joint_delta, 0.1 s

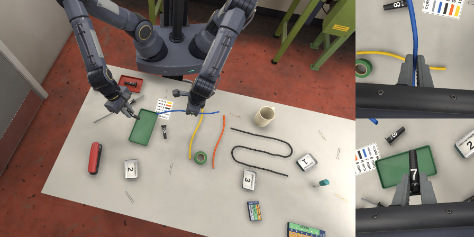R joints 53 25 50 105 -22 46 -54, 468 -260 192, 23 35 -91, 84 -54 0, 15. L joints -30 42 -8 88 -4 58 -77, 470 2 179, -6 -15 -99, -97 24 3, 6. Torso joints 587. Base. Camera 938 -140 1117, -42 9 -90, 10 99 5

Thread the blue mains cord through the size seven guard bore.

R563456571545551544386485 L536502528459486550343494
